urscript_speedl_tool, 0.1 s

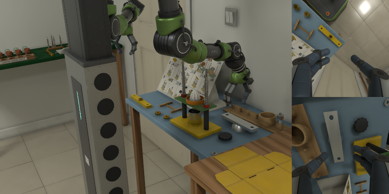R 351 607 1409, -10 99 -5, -90 -11 -43, 58, tips 0 -38 145, 12 37 146, -12 37 147. L -133 452 1803, 0 100 0, -91 0 41, 49, tips 0 33 145, 12 -32 146, -12 -32 146. Base. Camera 732, -2 37 93, 100 7 0

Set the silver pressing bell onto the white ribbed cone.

speedl(in_tool([0.010, -0.011, 0.064, 0.00, -0.04, -0.03]), a=5) # right
rq_move(138) # right
set_thumb([0.000, 0.000, 0.000]) # right
set_index([0.000, 0.000, 0.000]) # right
set_middle([0.000, 0.000, 0.000]) # right
speedl(in_tool([0.000, 0.000, 0.000, 0.00, 0.00, 0.00]), a=5) # left
rq_move(157) # left
set_thumb([0.000, 0.000, 0.000]) # left
set_index([0.000, 0.000, 0.000]) # left
set_middle([0.000, 0.000, 0.000]) # left
set_base([0.000, 0.000, 0.00])
